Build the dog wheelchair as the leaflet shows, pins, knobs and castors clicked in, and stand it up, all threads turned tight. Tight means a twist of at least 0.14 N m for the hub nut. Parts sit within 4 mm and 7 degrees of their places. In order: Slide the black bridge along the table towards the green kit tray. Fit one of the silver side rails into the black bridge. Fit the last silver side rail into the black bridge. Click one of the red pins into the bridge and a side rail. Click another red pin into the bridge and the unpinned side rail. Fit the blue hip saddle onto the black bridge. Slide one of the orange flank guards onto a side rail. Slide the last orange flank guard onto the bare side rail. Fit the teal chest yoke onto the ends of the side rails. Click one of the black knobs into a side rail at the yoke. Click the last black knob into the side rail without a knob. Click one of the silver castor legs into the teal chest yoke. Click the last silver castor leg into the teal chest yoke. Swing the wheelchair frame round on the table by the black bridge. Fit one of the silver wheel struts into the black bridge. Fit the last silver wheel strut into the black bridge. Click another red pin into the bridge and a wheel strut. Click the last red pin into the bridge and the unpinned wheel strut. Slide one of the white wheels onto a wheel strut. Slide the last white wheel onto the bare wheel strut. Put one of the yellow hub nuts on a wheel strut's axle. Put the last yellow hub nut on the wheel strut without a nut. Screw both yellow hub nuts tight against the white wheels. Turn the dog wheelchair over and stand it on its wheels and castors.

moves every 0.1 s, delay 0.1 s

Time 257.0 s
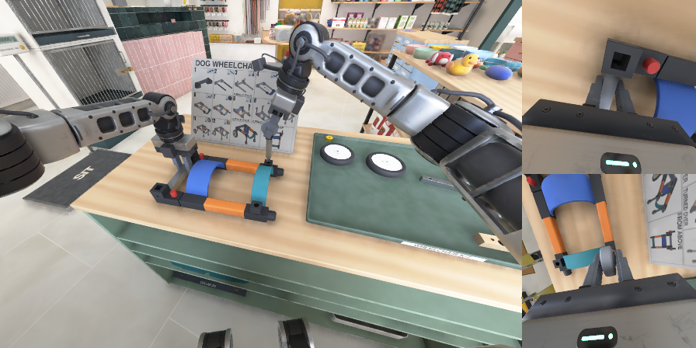C543 R505564361467594509521498598023e575536312 L438600362500600501598500479023e415533294 E493543

R499502499
R500502498
R501502498
R501502499
R502503501
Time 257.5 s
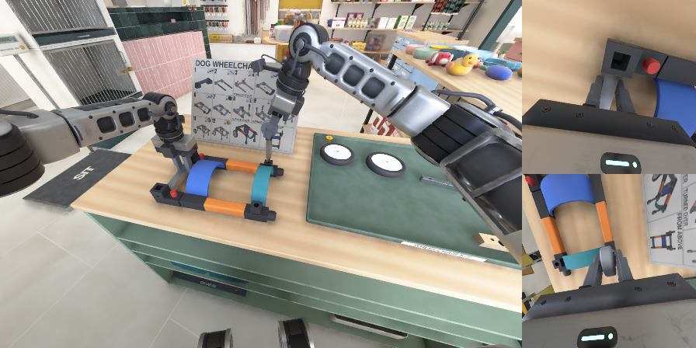C543 R505564361467594510521497598023e576536312 L438600362500600501598500479023e415533294 E493543

R501503501
R500504502
R500506501
R500509500
R500510500
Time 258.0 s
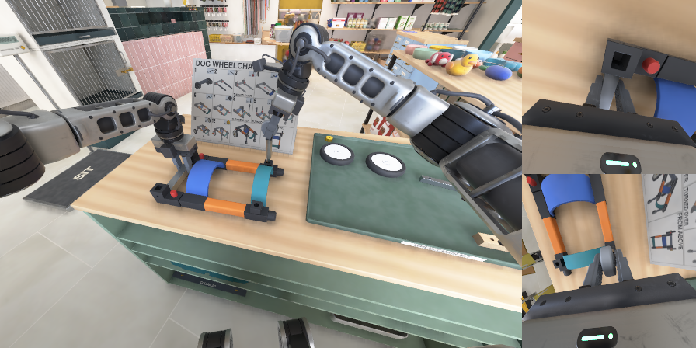C543 R505565361467594509521499598023e576536312 L438600362500600501598500479023e415533295 E493543

hold
hold
R500505501
R500501501
R500497500
R500493500
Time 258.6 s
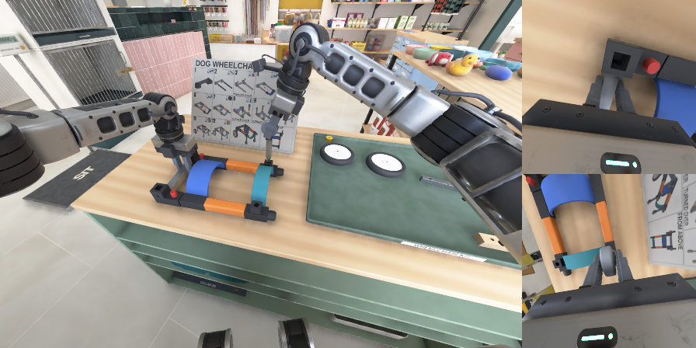C543 R505564361467594509521498598023e576536312 L438600362500600501598500479023e415533294 E493543

R500493500500499500500
hold
R500499500
hold
hold
R500503500
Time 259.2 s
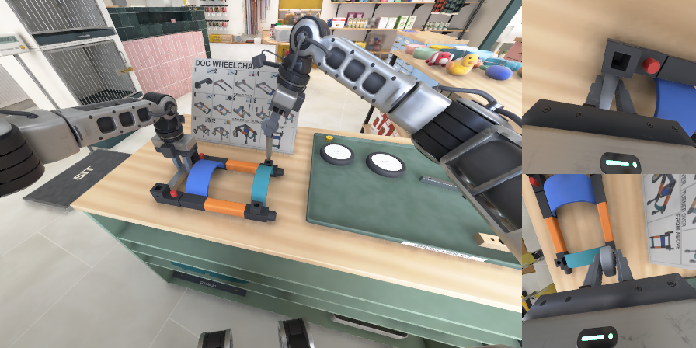C543 R506562361467594508520499598023e575535312 L438600362500600501598500479023e415533294 E493543

R500506501
R499507501
R499504500
R500502499
R501502498
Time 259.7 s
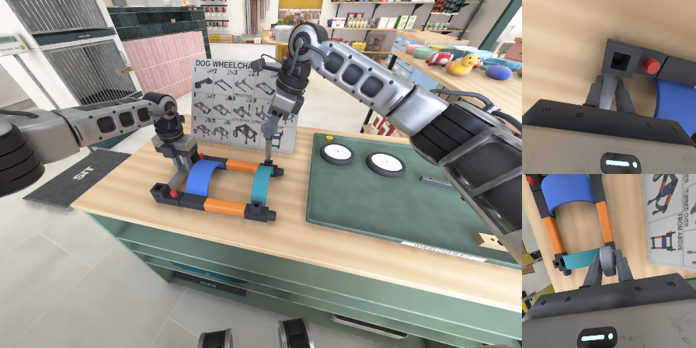C543 R505564361467594509520498598023e575536312 L438600362500600501598500479023e415533294 E493543

R502502499
R502503500
R502503502
R501503502500501499500
R500503502
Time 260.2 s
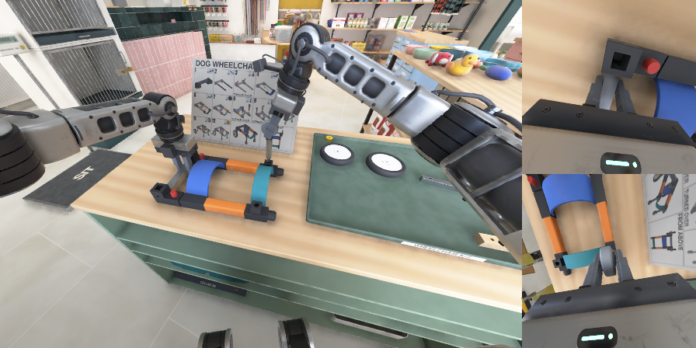C543 R506564361466594508520499598023e576536312 L438600362500600501598500479023e415533295 E493543

R499504502
R500507501
R500509500
R501510500
hold
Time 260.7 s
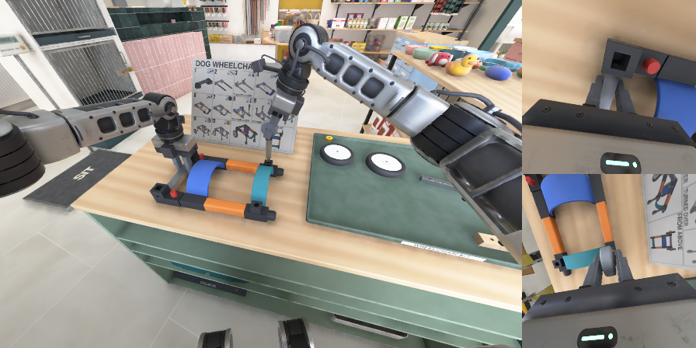C543 R505565361467594509521498598023e576536312 L438600362500600501598500479023e415534295 E493543

hold
R500506501
R500501501
R500497501
R501493501
R500493500
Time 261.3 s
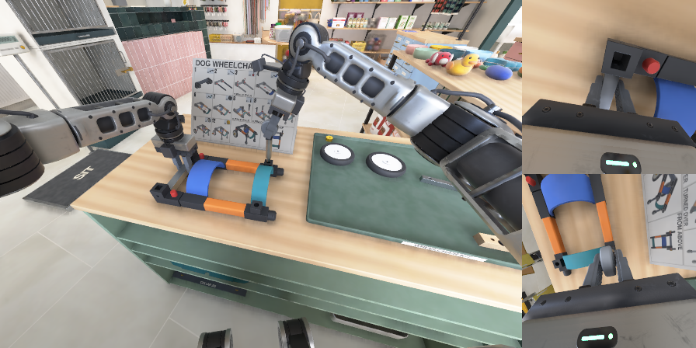C543 R505564361467594509521498598023e575536312 L438600362500600501598500479023e415533294 E493543

hold
hold
hold
R500503500
R500506500
R500506499
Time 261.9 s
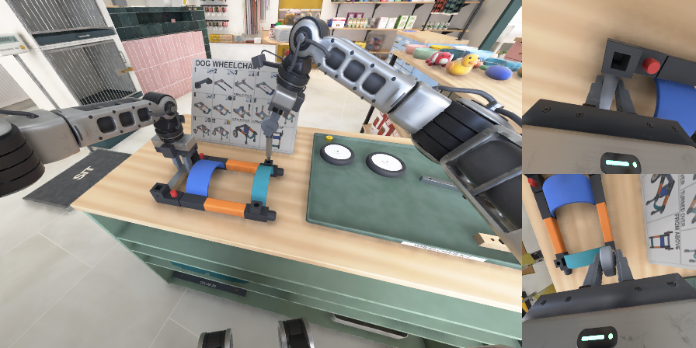C543 R505563361467594509521498598023e575535312 L438600362500600501598500479023e415533294 E493543

R500504499
R501502499
R502502500
R502502502
hold
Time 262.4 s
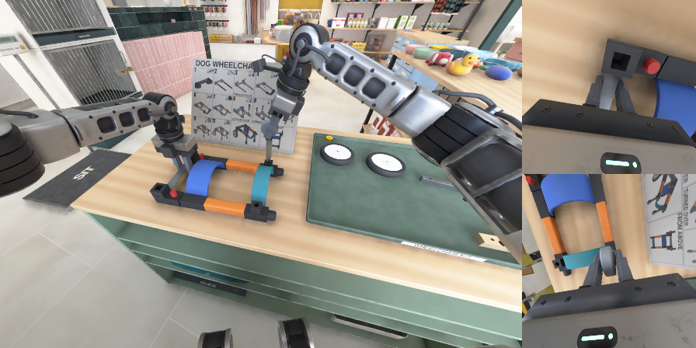C543 R506564361467594509521498598023e576536312 L438600362500600501598500479023e415533294 E493543

R500503502
R499503502
R498503501
R498504500
R499507500
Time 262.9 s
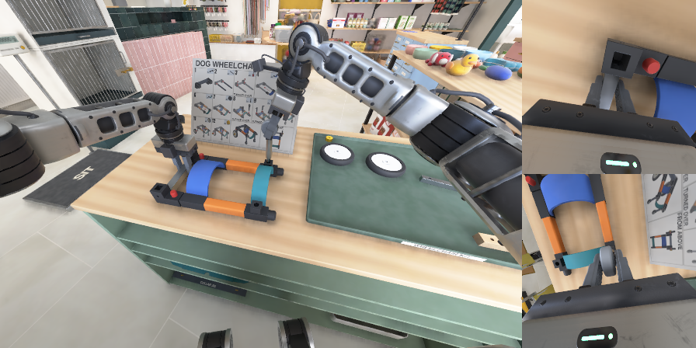C543 R505564361468594509521498598023e575536312 L438600362500600501598500479023e415533294 E493543

R500509500
R501510500
hold
R500510501
hold
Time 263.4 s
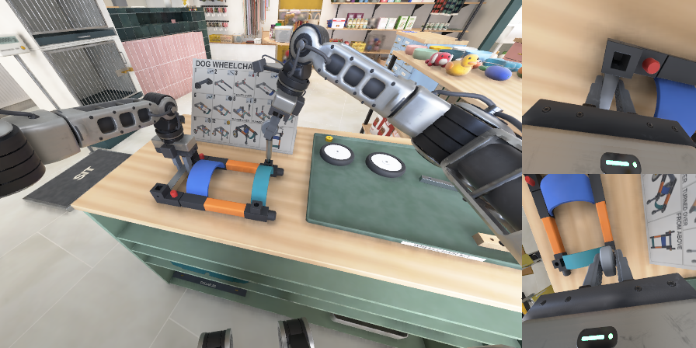C543 R506565361467594510521497598023e576536312 L438600362500600501598500479023e415534295 E493543

R500509501
R500506501
R500501501
R500497501
R500493500
R499493500
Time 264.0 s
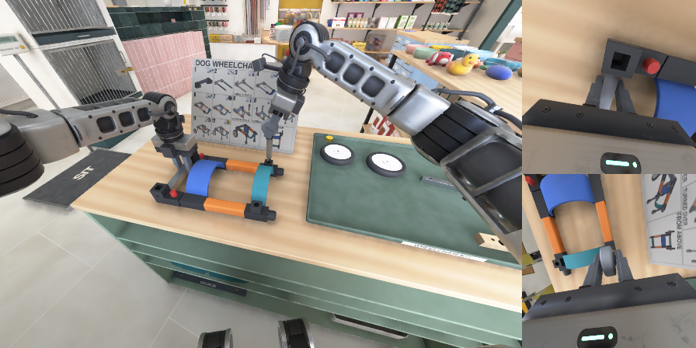C543 R506564361468594509521498598023e576536312 L438600362500600501598500479023e414533294 E493543

hold
R500499500
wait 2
R500501500499500500500
R500502500498500500500
R499503500
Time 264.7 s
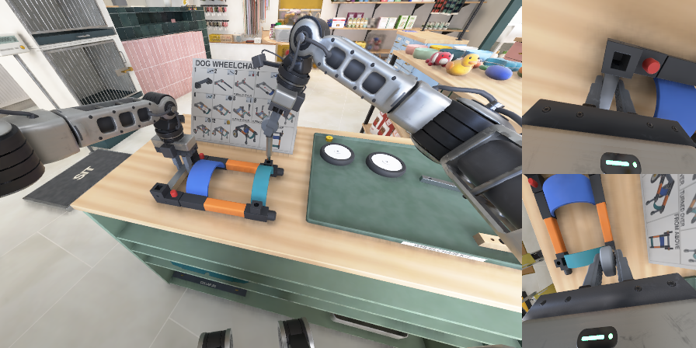C543 R506563361468594509521498598023e575535312 L438600362500600501598500479023e415533294 E493543

R499505500
R500509500
R500511500
R501508500
hold
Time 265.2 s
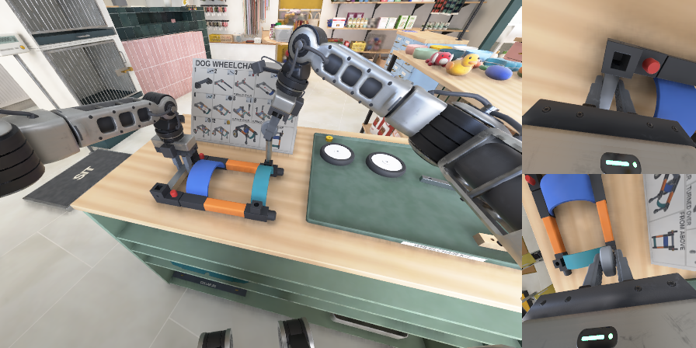C543 R505566361467594507521500598023e575537312 L438600362500600501598500479023e415533294 E493543

R500500500
hold
R500501500
R500503500
R500507500
R500509500
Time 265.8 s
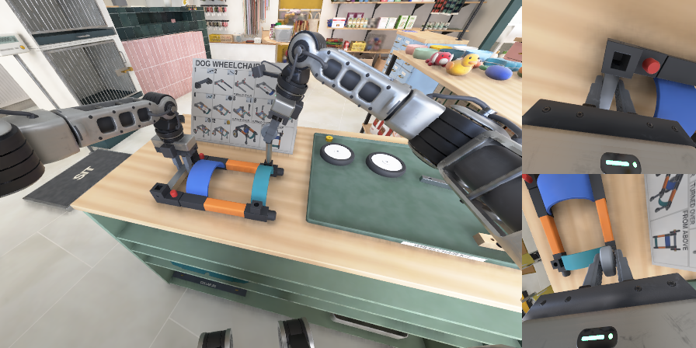C543 R505568361468594507521500598023e575537312 L438600362500600501598500479023e415533294 E493543

R500510500
R500513500
R500516500
hold
hold
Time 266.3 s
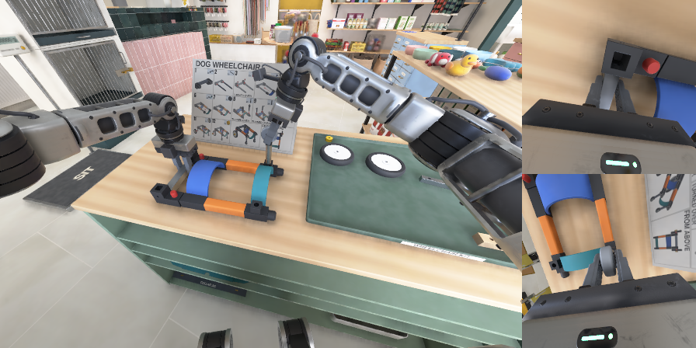C543 R505569361467594508521499598023e576539312 L438600362500600501598500479023e415534295 E493543

R500510500
R500505500
R500500500
R500495500
R501494500
hold
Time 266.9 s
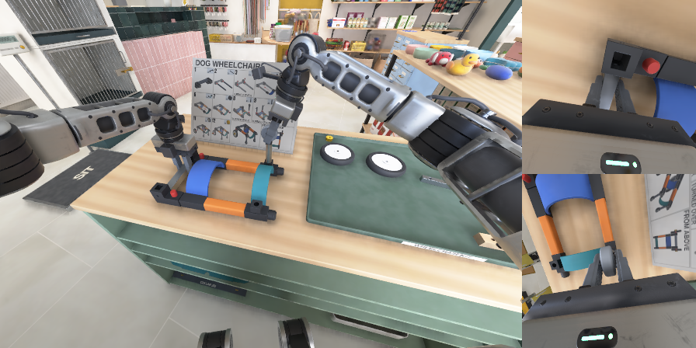C543 R505568361467594508521499598023e575538312 L438600362500600501598500479023e415533294 E493543

hold
hold
R500501500
R500503500
R500503499
hold
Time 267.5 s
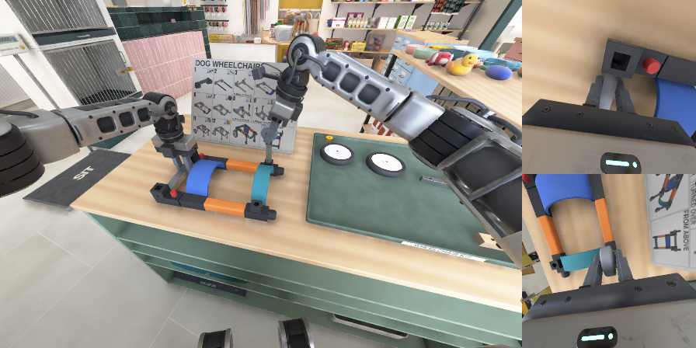C543 R505569361467594508521499598023e575538312 L438600362500600501598500479023e415533294 E493543

hold
hold
R500500500500500499523
hold
hold
hold
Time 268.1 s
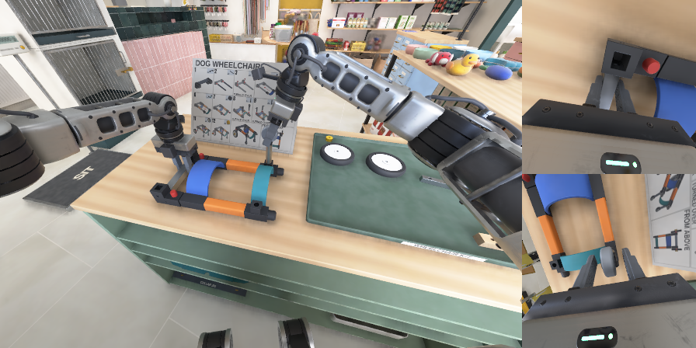C543 R505569361468594508521499598046e575538312 L438600362500600501598500479023e415533294 E493543

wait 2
R501497500
R501491500
R502483500
R503474499
R508469499500501500500
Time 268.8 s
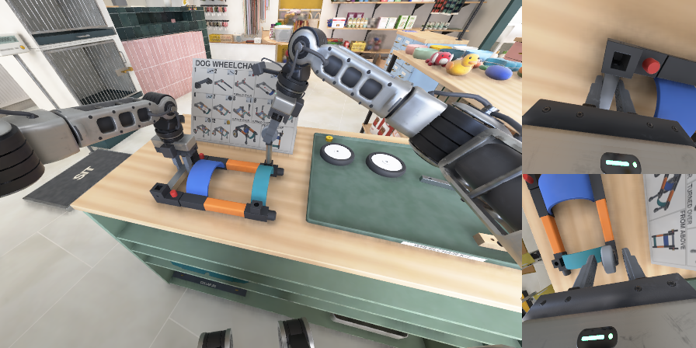C543 R506565361468594508521499598046e575536312 L438600362500600501598500479023e415533294 E493543

R516466498500503500500
R532473497500508500500
R549487495500514500500
R561499494500518500500
R565503494500519500500
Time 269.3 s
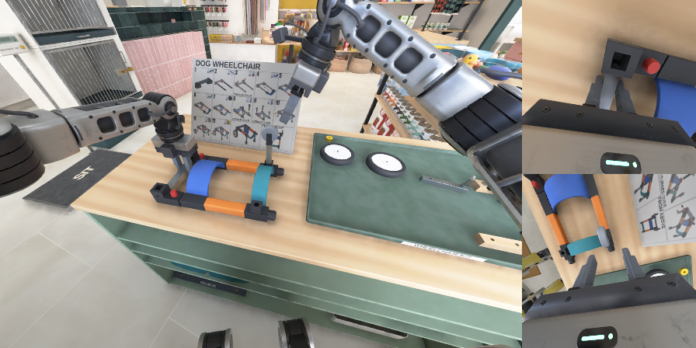C543 R519551360469594512533499595046e585530309 L438600362500600501598500479023e415533294 E493543

R565504493500520500500
R565504493500520500500
R565503494500519500500
R565503494500519500500
R565503493500519500500
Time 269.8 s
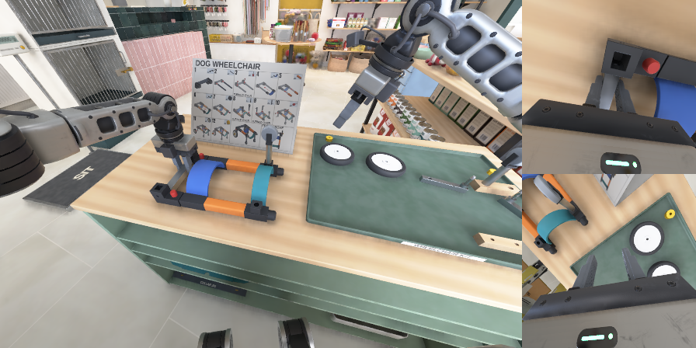C543 R554553356475594523564499576046e608533293 L438600362500600501598500479023e415533294 E493543

R566504493500519500500
R566503493500519500500
R566504493500519499500
R565503493500519499500
R565503493500520500500
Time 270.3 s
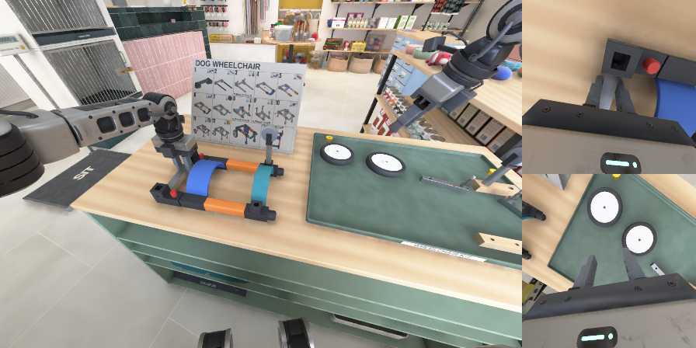C543 R590555352484594531587498549046e622532274 L438600362500600501598500479023e415533294 E493543

R566503493501520500500
R566504493501519499500
R566504493500519499500
R566503492500519500500
R566503492501519500500
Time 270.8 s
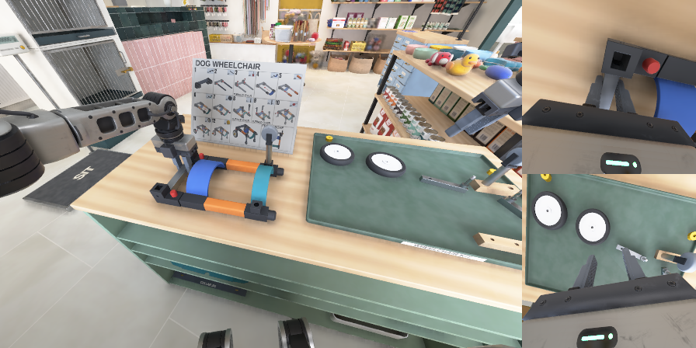C543 R625556349497594535599498515046e627531262 L438600362500600501598500479023e415533294 E493543

R566503492501520499500
R561503493500518499500
R552503494500516499500
R540502495500512499500
R526501497501508499500
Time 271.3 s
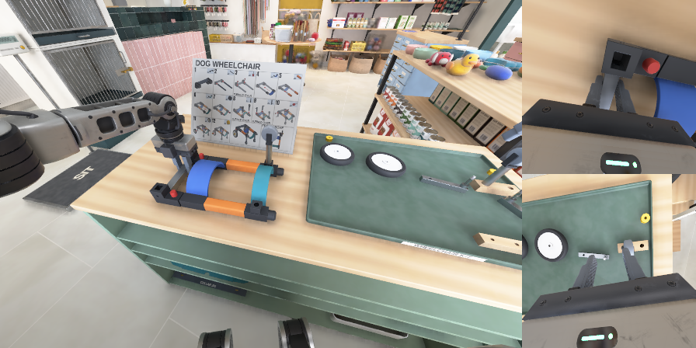C543 R658558344508594534598498481046e627530263 L438600362500600501598500479023e414533294 E493543

R514500499500504500500
hold
hold
R500500500500500499500
hold
